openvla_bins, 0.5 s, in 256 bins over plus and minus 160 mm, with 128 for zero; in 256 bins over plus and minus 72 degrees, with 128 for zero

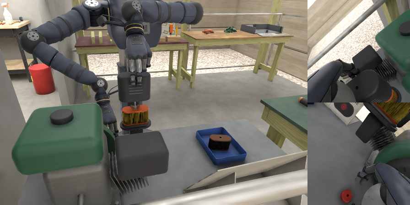R -188 137 911, -1 88 48, 40 44 -80, 46, tips 15 16 125, 23 77 126, 7 77 125, -10 40 66, -22 39 60. L -64 -82 668, -1 88 48, -23 -47 85, 53, tips 15 -12 124, 24 -80 126, 7 -80 125, -10 -43 56, -22 -42 51. Base. Camera 633, 2 -88 -48

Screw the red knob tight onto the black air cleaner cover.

128 128 128 128 128 128 121 128 128 128 128 128 128 128 128 128 128 128 128 128 128 128 128 152 141 128 128 128 100 128 128 128 128 128 128 128 128 128 128 128 128 128 128 128 128 128 128
